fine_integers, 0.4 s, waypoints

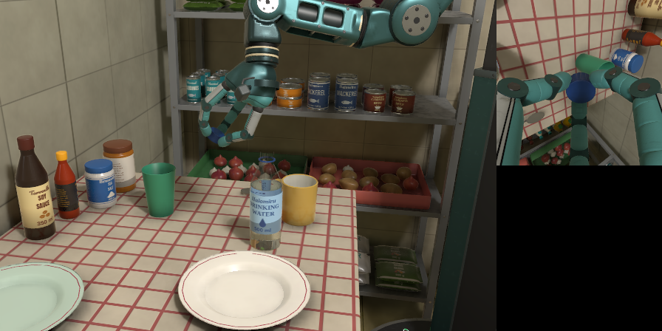R 540 -292 222, 35 -43 -83, 6 -88 47, 24, tips 0 -18 151, 18 10 151, -19 11 152. Camera 1057 420 496, -60 -72 -36, -77 64 1
54047,-29155,22197,26201,1941,4581,2366,0,-1806,15110,1811,1046,15128,-1855,1071,15195

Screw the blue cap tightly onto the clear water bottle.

53655,-28208,23565,23022,10813,5004,2138,-50,1151,13254,-1987,-853,12130,2089,-1197,11886
